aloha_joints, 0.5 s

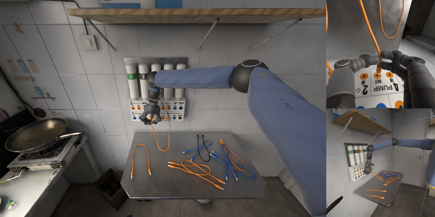R joints 102 5 -105 80 -67 11 69, 841 198 222, 9 17 -98, -16 98 15, 0, tips 0 -13 159, 15 9 161, -15 11 159. Torso joints 719. Base. Head 7 31. Camera 148 11 778, 85 11 -52, 13 -99 0
[1.779, 0.085, -1.831, 1.403, -1.175, 0.186, 1.203, 0.00, 0.000, -0.013, 0.159, 0.015, 0.009, 0.161, -0.015, 0.011, 0.159, 0.719, 0.000, 0.000, 0.000, 0.130, 0.537]

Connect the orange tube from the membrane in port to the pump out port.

[1.768, 0.073, -1.842, 1.372, -1.161, 0.178, 1.178, 0.00, 0.000, -0.010, 0.156, 0.015, 0.005, 0.159, -0.015, 0.010, 0.159, 0.719, 0.000, 0.000, 0.000, 0.129, 0.538]
